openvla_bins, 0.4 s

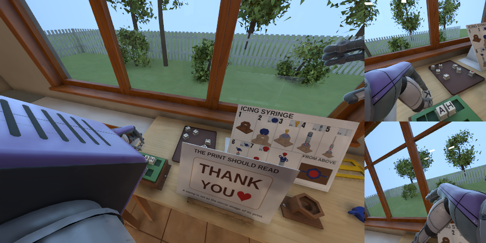R 268 -85 202, -74 12 66, 29 -83 47, 96, tips 15 -12 123, 21 106 124, 4 106 125, -13 107 122. L -186 102 534, 48 70 53, -38 71 -60, 9, tips 15 -29 124, 15 -62 125, 6 -45 63, -10 -42 56. Base. Camera 559, 0 -76 -65

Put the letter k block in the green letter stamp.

128 128 128 128 128 128 255 128 128 128 128 128 128 128 128 128 128 128 128 110 149 138 131 116 122 0 128 128 128 128 128 128 128 128 128 128 128 128 128 128 128
